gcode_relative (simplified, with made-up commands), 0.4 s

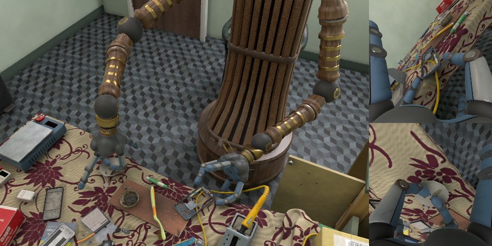R 865 -310 11, 17 -3 -98, 18 98 0, 12, tips 0 -16 163, 141 0 162, 0 15 163, -141 0 162. L 800 70 11, 90 -39 -17, -40 -92 1, 90, tips 0 55 179, 143 0 160, 0 -55 179, -144 0 159. Camera 1375 267 972, -63 -32 -71, -44 90 -1

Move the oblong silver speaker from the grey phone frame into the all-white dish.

T1 G91 G1 X-8.9 Y0.0 Z35.0 A0.0 B0.0 C0.0 S11.8
T1 M100 (index) 3.7 0.0 -3.4
T1 M100 (ring) -3.6 0.0 -3.4
T2 G91 G1 X-7.9 Y4.0 Z6.6 A0.0 B0.0 C0.0 S90.2
T2 M100 (index) 1.0 0.0 -1.0
